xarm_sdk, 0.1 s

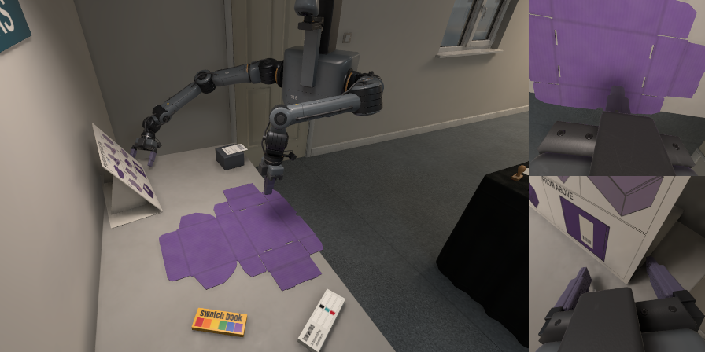R 604 -646 29, 70 26 -67, 35 -94 0, 94. L 579 83 133, 11 -7 -99, -58 -82 0, 0. Base. Camera 1317 517 760, -71 -44 -55, -53 85 2
right.set_servo_cartesian([604.3, -645.6, 29.1, 179.9, -48.1, 20.3])
right.set_gripper_position(850)
left.set_servo_cartesian([579.4, 83.3, 133.1, -179.7, -7.7, -35.2])
left.set_gripper_position(0)
base.move(0.0, 0.0, 0.0)

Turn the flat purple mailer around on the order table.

right.set_servo_cartesian([601.9, -640.7, 29.1, 179.9, -48.1, 20.3])
left.set_servo_cartesian([579.5, 83.6, 133.1, -179.7, -7.7, -35.2])
left.set_gripper_position(10)
base.move(0.2, 0.2, 0.0)
